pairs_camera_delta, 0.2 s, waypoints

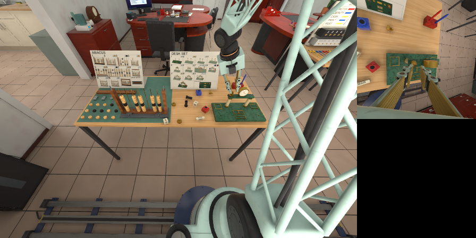R 357 -197 773, 42 51 75, 90 -18 -39, 26. Base. Camera 1447, 0 -62 -79

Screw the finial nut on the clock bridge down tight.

position x=+4 y=-3 z=+2 rotation rx=-4.0 ry=-8.2 rz=+0.1 | base forward=+0 left=+0 turn_left=+0.0
